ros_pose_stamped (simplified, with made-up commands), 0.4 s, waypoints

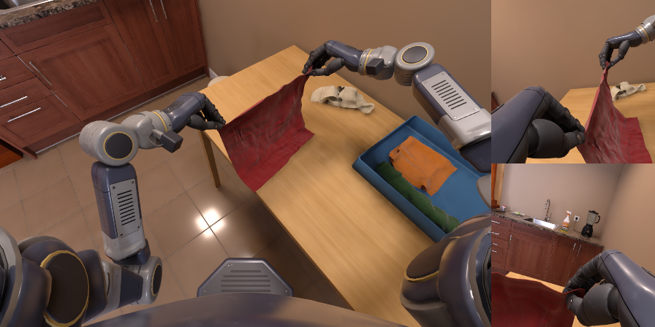R 631 -180 1117, 16 60 -79, 77 43 48, 0, tips 14 48 121, 22 55 125, 4 54 125, -13 49 121, -27 51 109. L 444 65 1118, 22 -54 -81, -86 28 -42, 0, tips 18 -44 125, 22 -53 126, 5 -43 124, -13 -47 122, -28 -49 110. Base. Head 0 60. Camera 101 -1 1521, 50 0 -87, 0 -100 0
right_pose: {position: {x: 0.6311, y: -0.1799, z: 1.1170}, orientation: {x: -0.429, y: -0.842, z: -0.319, w: 0.067}}
right_gripper: {position: 0.0000}
right_thumb: {thumb_x: 0.0137, thumb_y: 0.0477, thumb_z: 0.1212}
right_index: {index_x: 0.0216, index_y: 0.0548, index_z: 0.1253}
right_middle: {middle_x: 0.0040, middle_y: 0.0543, middle_z: 0.1247}
right_ring: {ring_x: -0.0127, ring_y: 0.0487, ring_z: 0.1213}
right_little: {little_x: -0.0272, little_y: 0.0508, little_z: 0.1092}
left_pose: {position: {x: 0.4441, y: 0.0654, z: 1.1184}, orientation: {x: 0.520, y: -0.798, z: 0.300, w: 0.055}}
left_gripper: {position: 0.0000}
left_thumb: {thumb_x: 0.0179, thumb_y: -0.0440, thumb_z: 0.1246}
left_index: {index_x: 0.0220, index_y: -0.0526, index_z: 0.1264}
left_middle: {middle_x: 0.0049, middle_y: -0.0428, middle_z: 0.1237}
left_ring: {ring_x: -0.0127, ring_y: -0.0471, ring_z: 0.1216}
left_little: {little_x: -0.0279, little_y: -0.0492, little_z: 0.1096}
base: {forward: 0.0000, left: 0.0000, turn_left: 0.000}
head: {pan: 0.000, tilt: 1.045}

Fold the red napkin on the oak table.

right_pose: {position: {x: 0.6329, y: -0.1785, z: 1.1159}, orientation: {x: -0.431, y: -0.841, z: -0.321, w: 0.064}}
right_thumb: {thumb_x: 0.0180, thumb_y: 0.0649, thumb_z: 0.1124}
right_index: {index_x: 0.0199, index_y: 0.0396, index_z: 0.1186}
right_middle: {middle_x: 0.0043, middle_y: 0.0484, middle_z: 0.1218}
right_ring: {ring_x: -0.0127, ring_y: 0.0486, ring_z: 0.1213}
right_little: {little_x: -0.0272, little_y: 0.0507, little_z: 0.1092}
left_pose: {position: {x: 0.4458, y: 0.0665, z: 1.1167}, orientation: {x: 0.524, y: -0.795, z: 0.301, w: 0.052}}
left_thumb: {thumb_x: 0.0187, thumb_y: -0.0724, thumb_z: 0.1105}
left_index: {index_x: 0.0196, index_y: -0.0332, index_z: 0.1179}
left_middle: {middle_x: 0.0046, middle_y: -0.0388, middle_z: 0.1211}
left_ring: {ring_x: -0.0127, ring_y: -0.0479, ring_z: 0.1216}
left_little: {little_x: -0.0278, little_y: -0.0497, little_z: 0.1096}
